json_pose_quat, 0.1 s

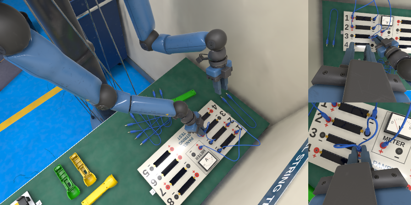R 586 83 78, 59 18 -79, 31 -95 2, 12. L 555 208 297, 47 -16 -87, -32 -95 0, 27. Base. Camera 561 -290 1011, -26 35 -90, 82 58 -1
{"right": {"position": [0.586, 0.083, 0.078], "rotation": [0.041, -0.933, -0.153, -0.325], "gripper": 0.012}, "left": {"position": [0.555, 0.208, 0.297], "rotation": [0.044, 0.953, -0.156, 0.254], "gripper": 0.027}, "base": [0.000, 0.000, 0.000]}

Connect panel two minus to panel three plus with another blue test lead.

{"right": {"position": [0.586, 0.083, 0.076], "rotation": [0.043, -0.931, -0.152, -0.328], "gripper": 0.000}}
